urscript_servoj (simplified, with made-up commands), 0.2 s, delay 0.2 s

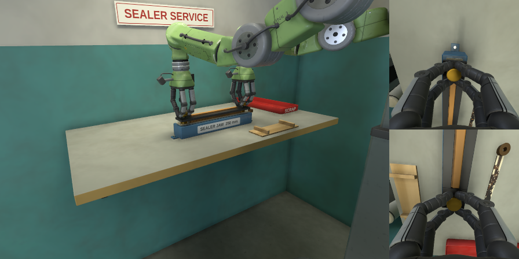R joints -26 -16 79 35 42 -122 61, 466 -10 89, 0 0 -100, 99 12 0, 2, tips 19 -9 146, 18 9 146, -18 8 146, -18 -7 146. L joints 11 -24 74 54 133 131 -55, 463 270 89, 0 -1 -100, 100 5 0, 1, tips 19 8 146, 18 -9 146, -18 -8 146, -18 8 147. Torso joints 811. Base. Camera -249 625 288, 83 -46 -32, -50 -87 -4
right: servoj([-0.4496, -0.2720, 1.3744, 0.6180, 0.7409, -2.1342, 1.0670])
right: rq_move(250)
right: set_thumb([0.019, -0.009, 0.146])
right: set_index([0.018, 0.009, 0.146])
right: set_middle([-0.018, 0.008, 0.146])
right: set_ring([-0.018, -0.007, 0.146])
left: servoj([0.1900, -0.4173, 1.2915, 0.9400, 2.3164, 2.2853, -0.9661])
left: rq_move(252)
left: set_thumb([0.019, 0.008, 0.146])
left: set_index([0.018, -0.009, 0.146])
left: set_middle([-0.018, -0.008, 0.146])
left: set_ring([-0.018, 0.008, 0.147])
set_torso([0.811])
set_base([0.000, 0.000, 0.0000])

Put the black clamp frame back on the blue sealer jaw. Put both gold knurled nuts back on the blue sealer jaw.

right: servoj([-0.4484, -0.2971, 1.4843, 0.4974, 0.7077, -2.0755, 1.9834])
right: rq_move(255)
right: set_thumb([0.018, -0.005, 0.144])
right: set_index([0.019, 0.004, 0.144])
right: set_middle([-0.017, -0.001, 0.143])
right: set_ring([-0.018, 0.000, 0.143])
left: servoj([0.1849, -0.4567, 1.4076, 0.8296, 2.3445, 2.2280, -1.8773])
left: rq_move(255)
left: set_thumb([0.018, 0.003, 0.144])
left: set_index([0.018, -0.001, 0.143])
left: set_middle([-0.018, 0.000, 0.143])
left: set_ring([-0.018, -0.001, 0.143])
set_torso([0.806])
set_base([0.000, 0.000, -0.0001])
